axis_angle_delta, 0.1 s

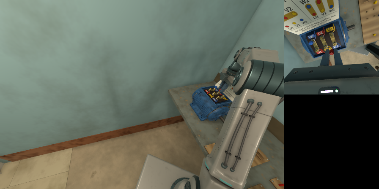R 659 -89 264, 0 0 -100, -93 -36 0, 13. Base. Camera -3 181 750, 64 26 -73, 38 -92 0

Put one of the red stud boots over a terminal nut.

position: 3.6 2.6 -1.2; rotation: -0.71 -0.70 0.04 0.3; gripper: 0.0
base: 0.0 0.0 0.0
